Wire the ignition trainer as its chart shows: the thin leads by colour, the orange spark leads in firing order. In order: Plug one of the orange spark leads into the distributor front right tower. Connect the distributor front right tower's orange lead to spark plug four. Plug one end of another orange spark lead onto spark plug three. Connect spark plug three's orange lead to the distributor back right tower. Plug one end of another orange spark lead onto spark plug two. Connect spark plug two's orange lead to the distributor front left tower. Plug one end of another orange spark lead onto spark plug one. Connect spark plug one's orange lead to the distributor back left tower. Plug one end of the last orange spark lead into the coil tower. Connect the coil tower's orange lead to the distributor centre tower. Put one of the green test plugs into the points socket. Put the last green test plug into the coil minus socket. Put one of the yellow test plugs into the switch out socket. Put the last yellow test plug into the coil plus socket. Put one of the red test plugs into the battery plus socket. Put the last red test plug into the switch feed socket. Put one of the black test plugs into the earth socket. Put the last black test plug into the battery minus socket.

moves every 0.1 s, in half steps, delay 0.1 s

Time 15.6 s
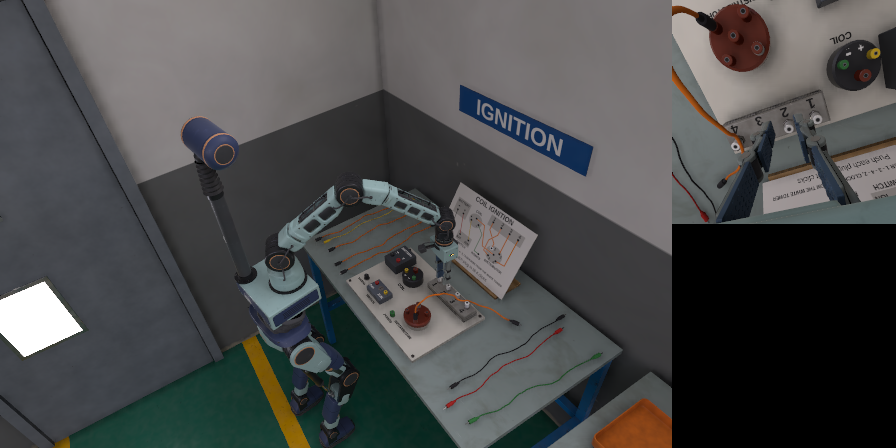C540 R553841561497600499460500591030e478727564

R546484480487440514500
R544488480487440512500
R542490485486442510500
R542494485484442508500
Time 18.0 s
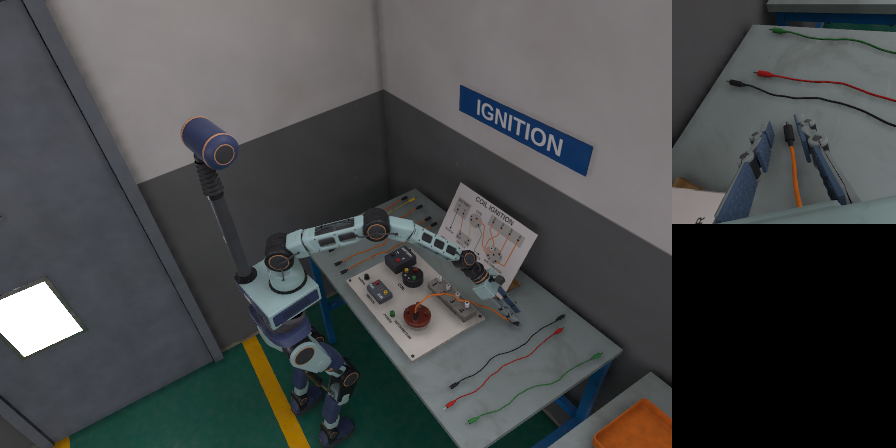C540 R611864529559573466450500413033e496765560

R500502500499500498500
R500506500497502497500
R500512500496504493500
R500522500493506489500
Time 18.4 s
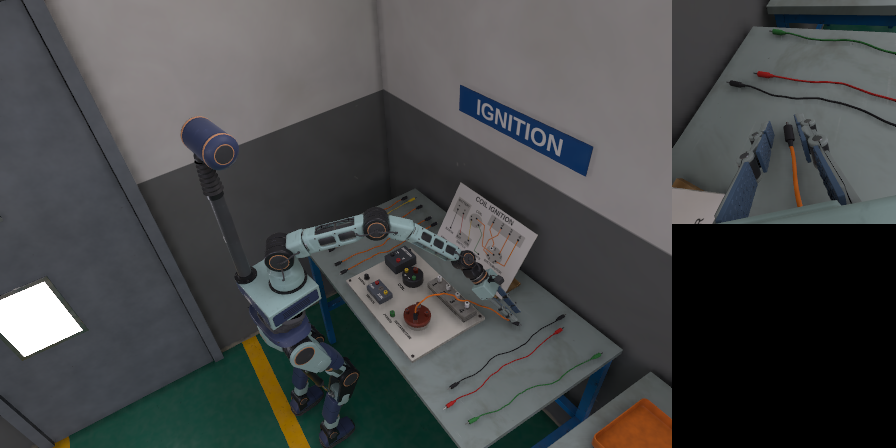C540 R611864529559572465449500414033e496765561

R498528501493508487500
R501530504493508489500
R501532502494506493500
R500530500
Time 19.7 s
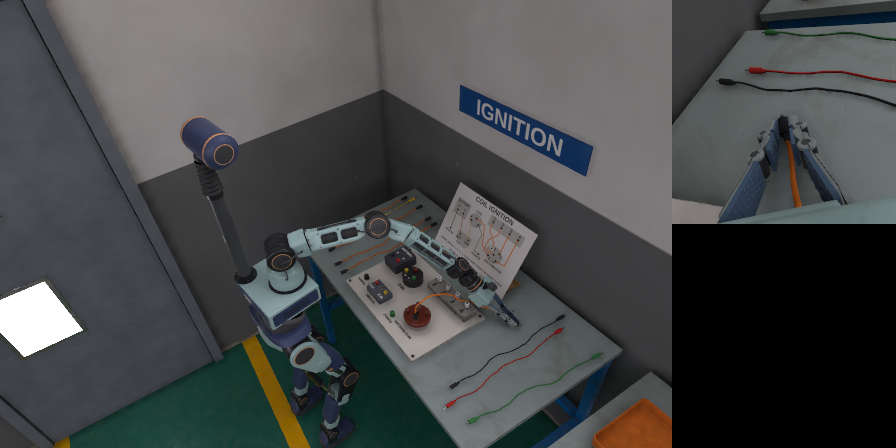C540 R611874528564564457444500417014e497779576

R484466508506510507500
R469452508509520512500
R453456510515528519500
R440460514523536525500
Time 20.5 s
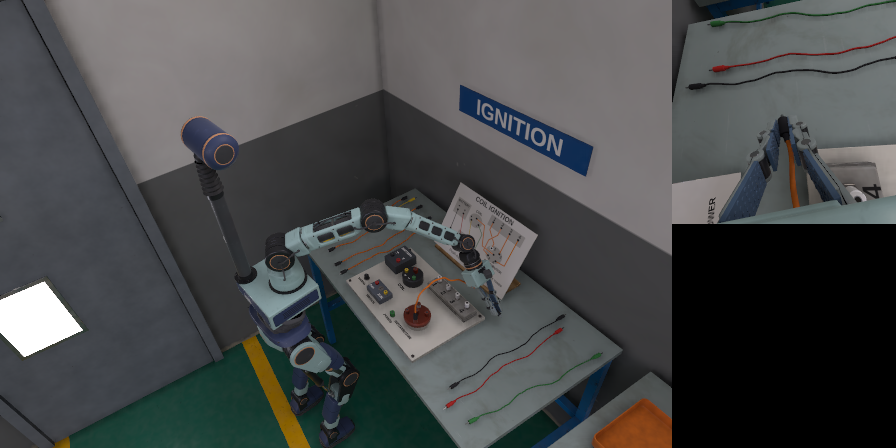C540 R594860533531585457419500442014e494759564

R435452505543534524500
R443456504545534523500
R450464507547534521500
R458472507550534516500
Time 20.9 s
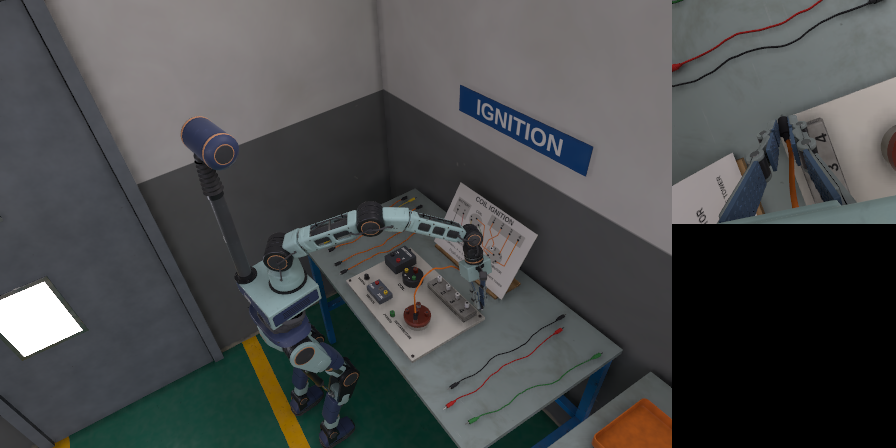C540 R580849534507598480406500465014e492752551

R467478507551534512500
R475482507552532509500
R481486507553532507500
R487486505552532503500
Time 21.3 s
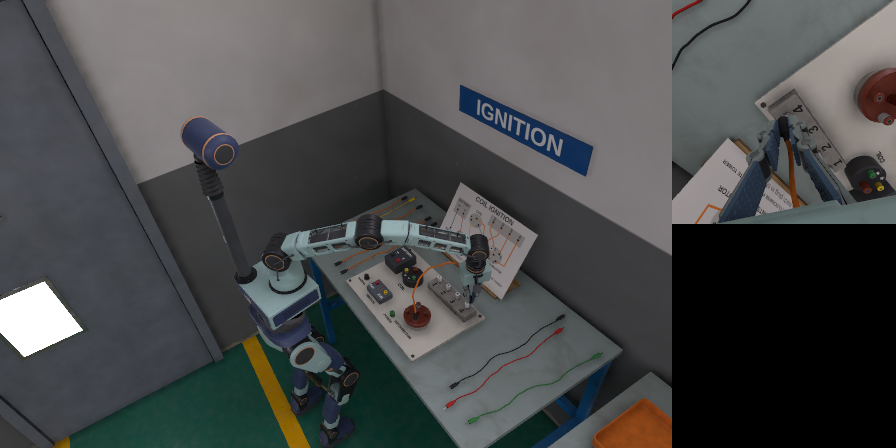C540 R573844536497599516401499489014e490755537

R490488503551532499500
R494494502547528498500
R498506501536522497500
R501522502526516495500
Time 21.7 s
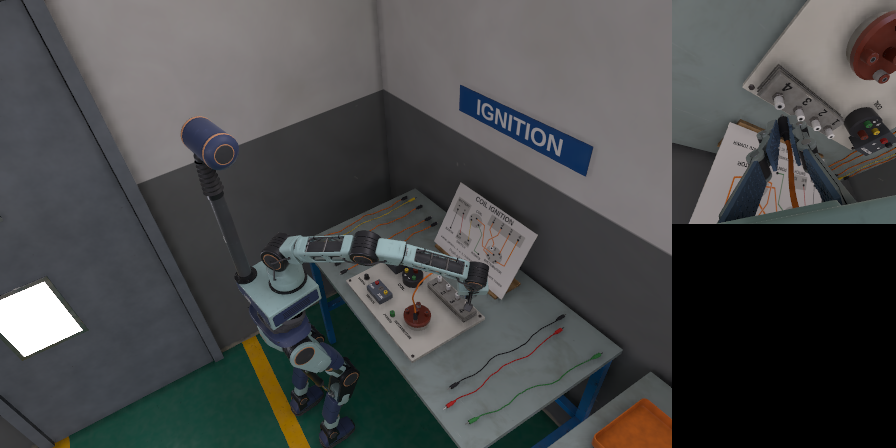C540 R571842537504586551401498512014e485758522

R500530500515510496500
R500520500
R500508500502502499500
hold
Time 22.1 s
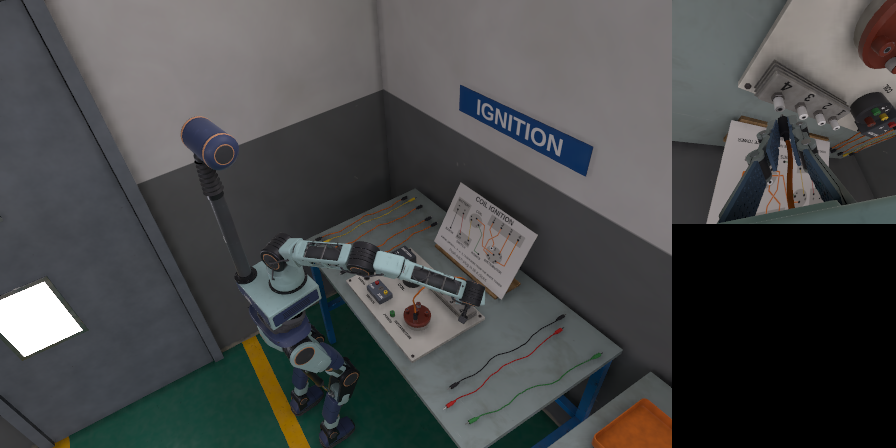C540 R571846537511579561402498520014e483761516

hold
hold
R500502500497500503500
R502506501493500504500
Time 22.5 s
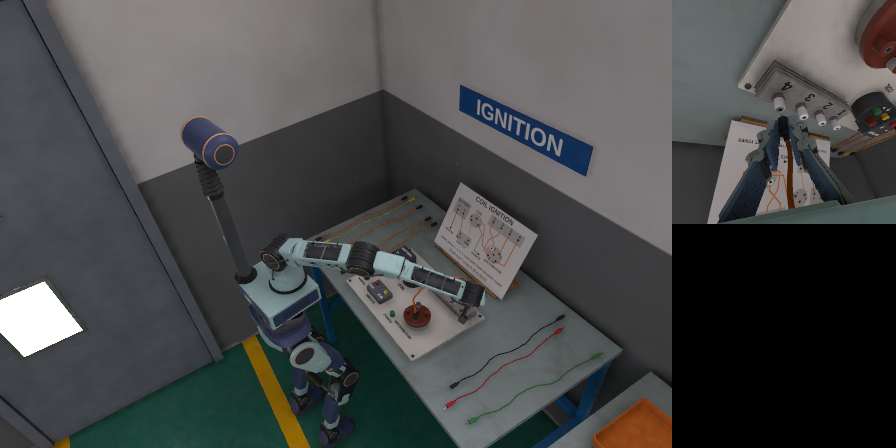C540 R571846537511579561402498520014e483761516

R503508503493500504500
R502508501
R500510500
R500512500
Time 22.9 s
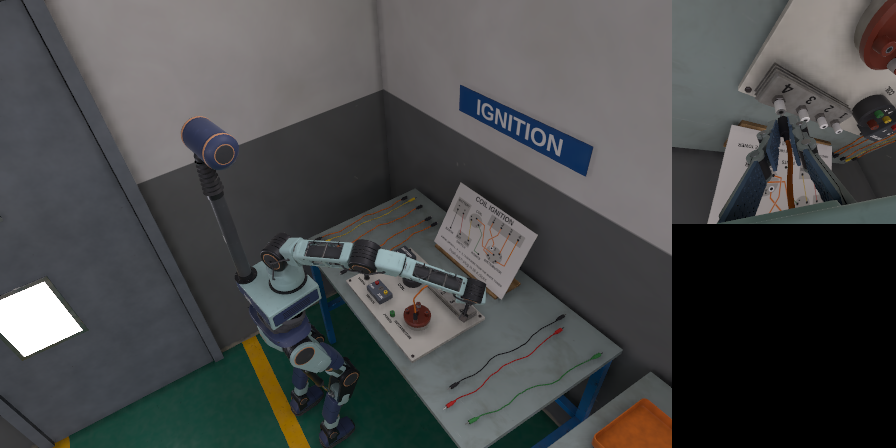C540 R571848538509581558402497520014e485761518

R500512500
R499512498
R499514498
R500518500
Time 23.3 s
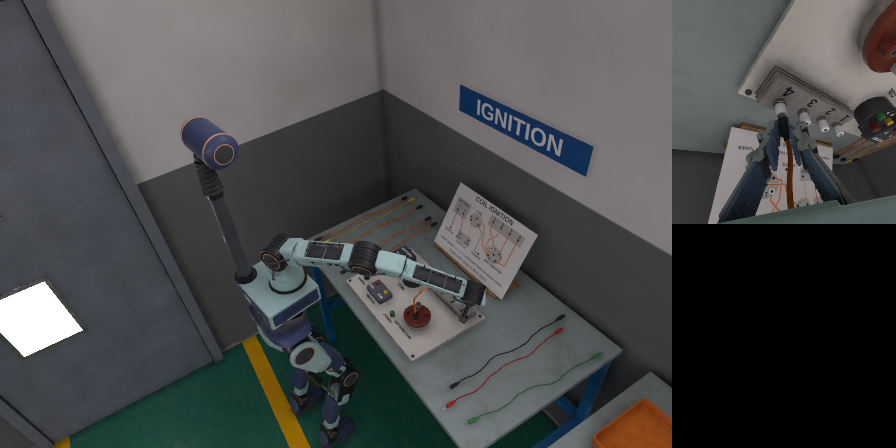C540 R571849538509581558402497520014e485763518

R500522500
R500524500
R500528500
R500530500
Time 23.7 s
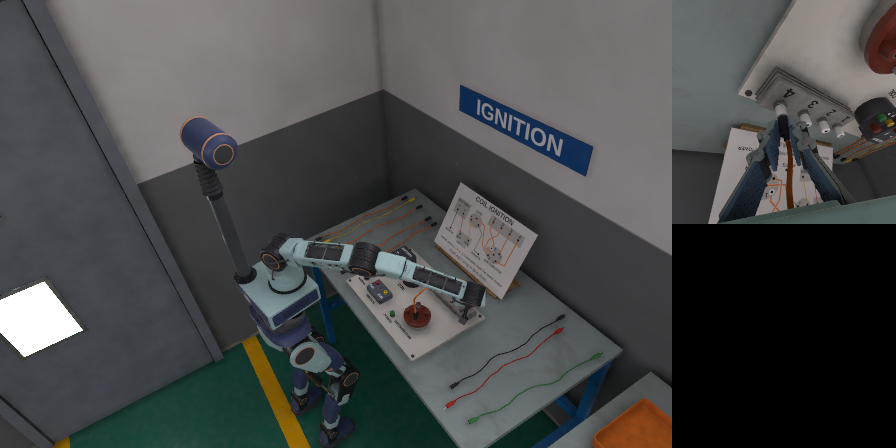C540 R571850538510581559402497520014e485764517

R499530498
R499534498
R504504499500500500500
R502504499499500502500
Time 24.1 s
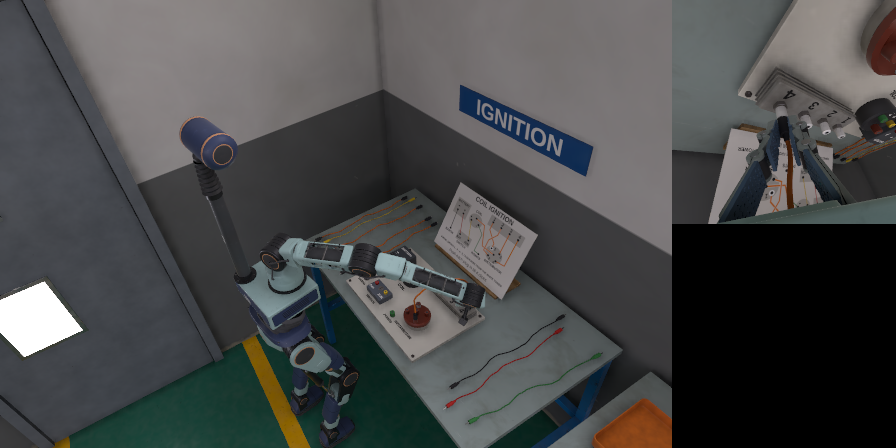C540 R571851538510580559402497520014e485765517

hold
hold
hold
hold
R499502498498500501500
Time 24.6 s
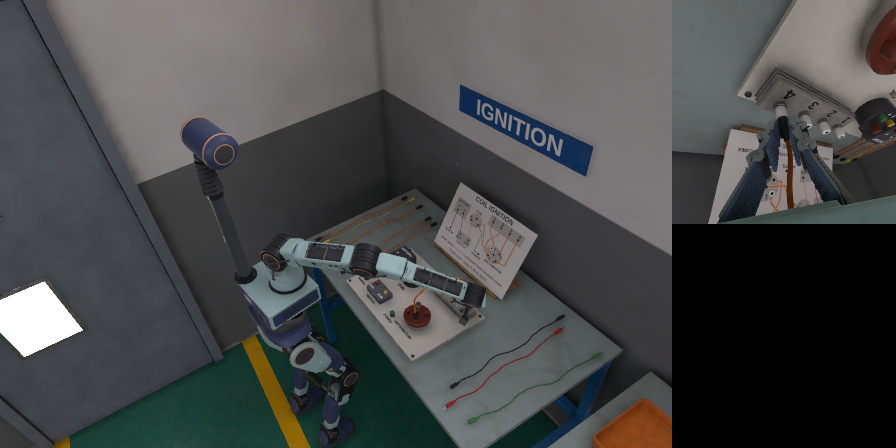C540 R572851538509580559402496520014e485764517

hold
hold
R498500499
R498498499
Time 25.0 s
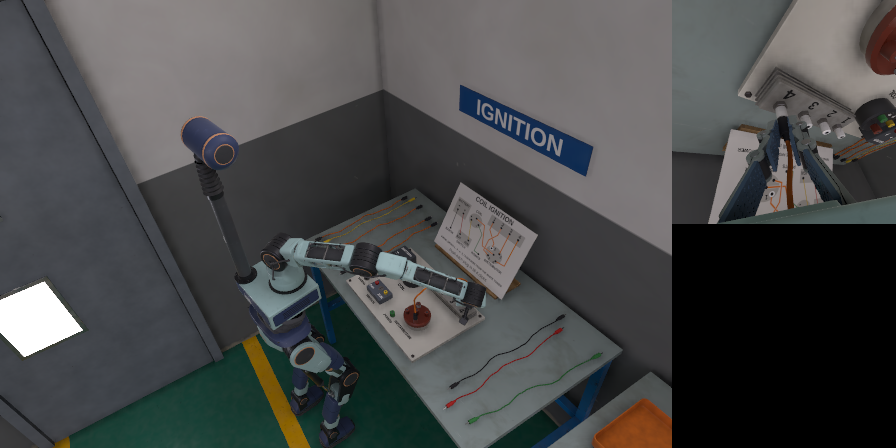C540 R572851538509581559402497520014e485764518

hold
hold
R498498499498500501513
hold
hold
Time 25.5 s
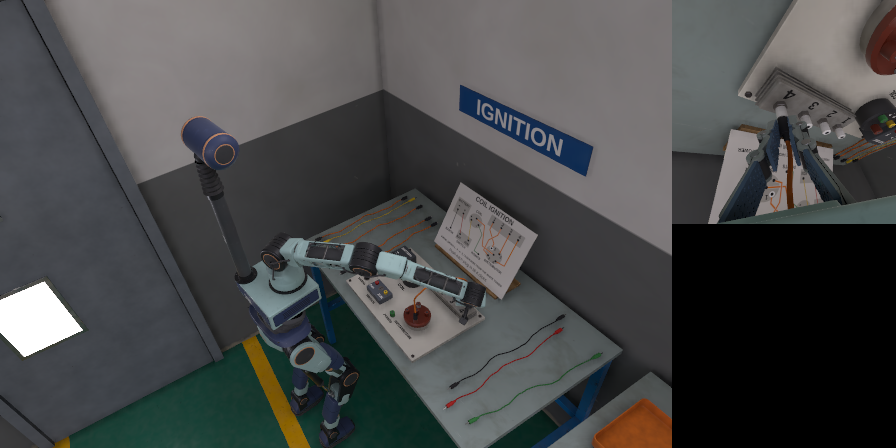C540 R571851538509581558402497520014e485763518

hold
R502500499
hold
hold
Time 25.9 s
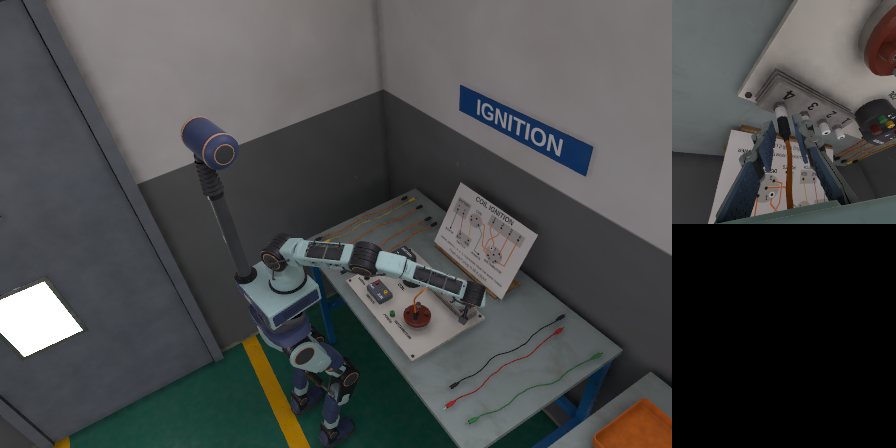C540 R571851538509581558402497520027e485763518

hold
R497480488498498501500
R493456473494494502500
R488432462484486502500
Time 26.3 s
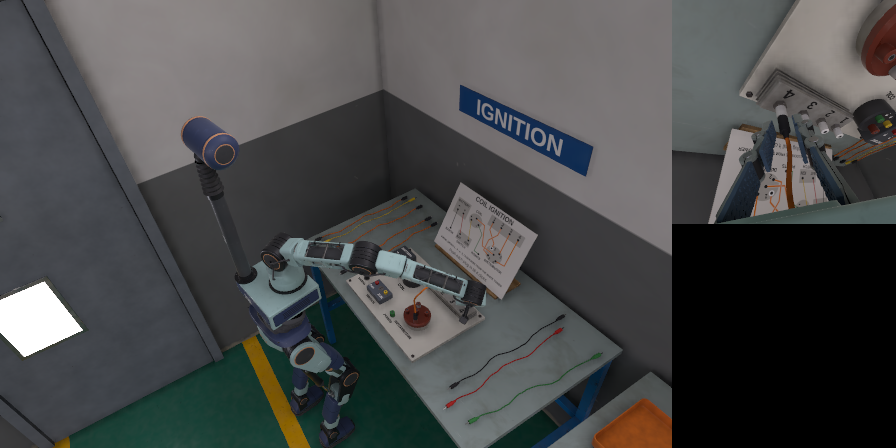C540 R571848536508582557402497519027e485762518

R487420458474478505500
R488414462466470503500
R488414468457462503500
R490416478454458499500
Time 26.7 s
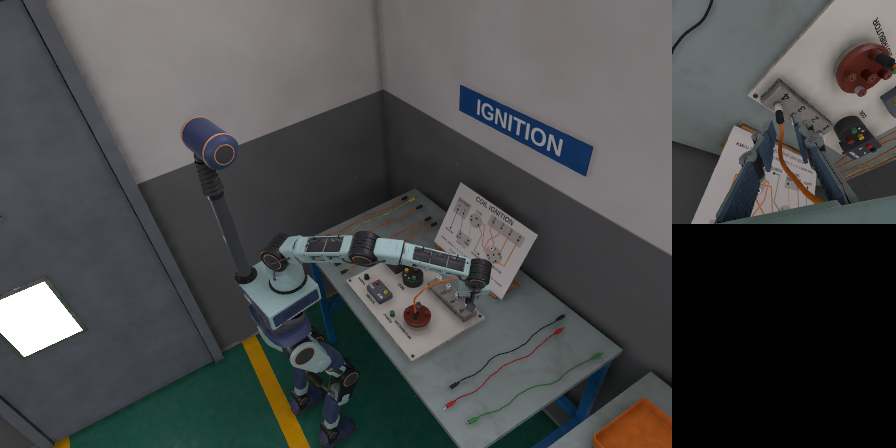C540 R568831527498592540400498502027e485757523

R493424489453456496500
R497434497454454491500
R502440506458452488500
R509448518461450485500
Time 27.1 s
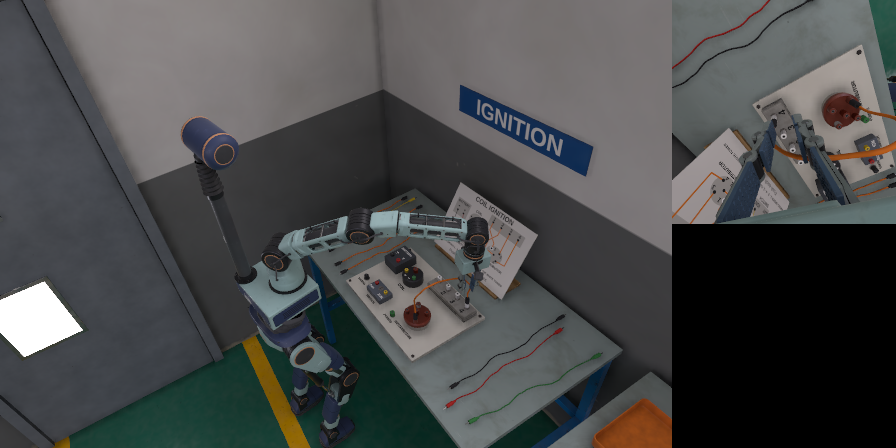C540 R567816525496600506405498469027e484744535

R516456531467450484500
R525464547473448482500
R533474562477446481503
R537486579483444482500
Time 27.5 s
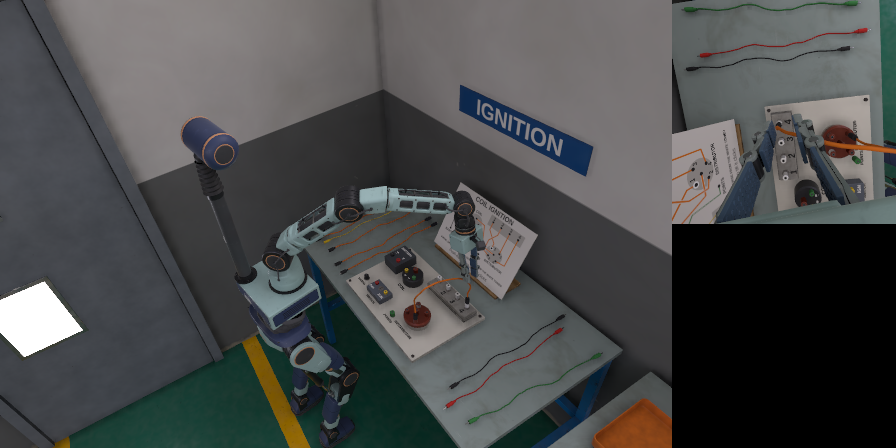C540 R572807532511598484423498436027e477728545

R541496593487444483500
R538508600492444484500
R532518607495444487500
R520524608497446488500
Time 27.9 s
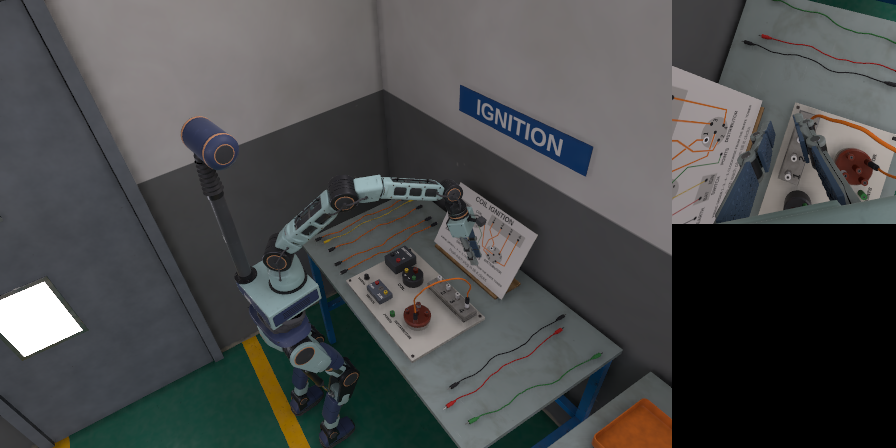C540 R580807553530594484456499410030e473722552

R506532610497446488500
R491540608499448488503
R479546609501448487500
R471548609502450485500
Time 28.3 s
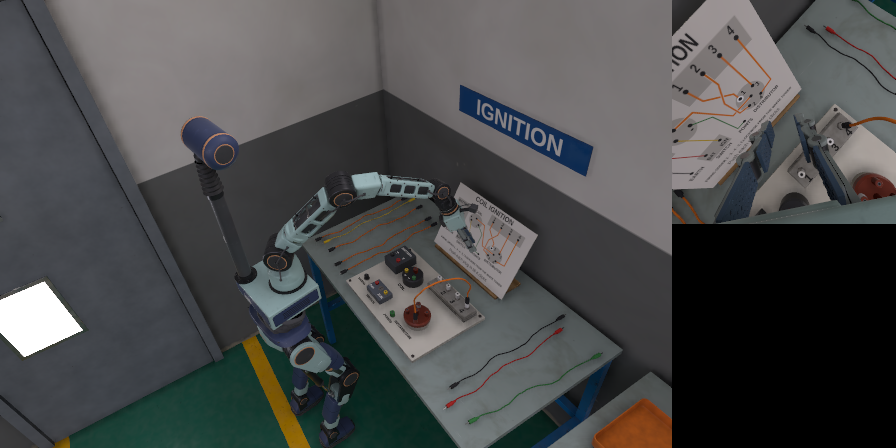C540 R580815576542591497495499400033e471720555

R464550607502456485500
R458552610504460484500
R459552612504464484500
R461552611507470486500
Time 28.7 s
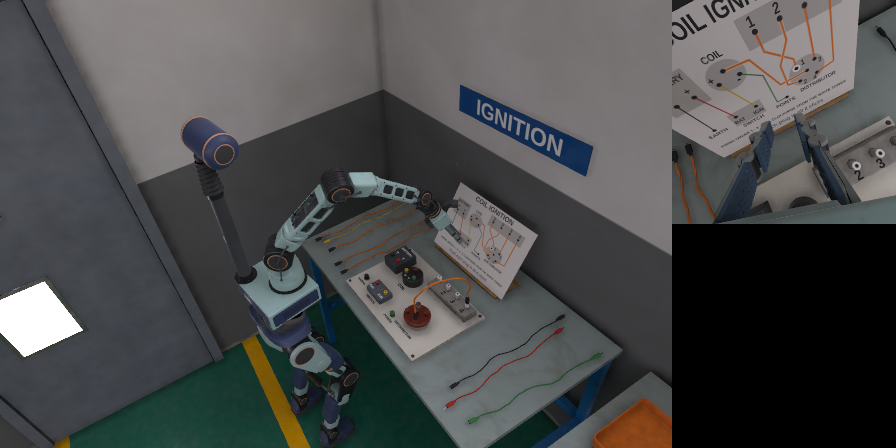C540 R571826600551585514527499404033e469718558

R463552613509474485500
R470548607507482486500
R474544608507488486500
R480540606509492485500
